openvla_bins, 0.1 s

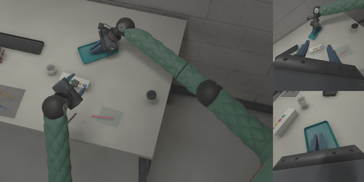R -210 -196 2072, -77 47 44, -25 -85 47, 7. L -233 -31 1700, 27 -43 86, 61 77 19, 59. Camera 1746, 0 -48 -88

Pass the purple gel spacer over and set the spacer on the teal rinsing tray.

128 129 130 128 128 128 0 128 128 128 128 128 128 138
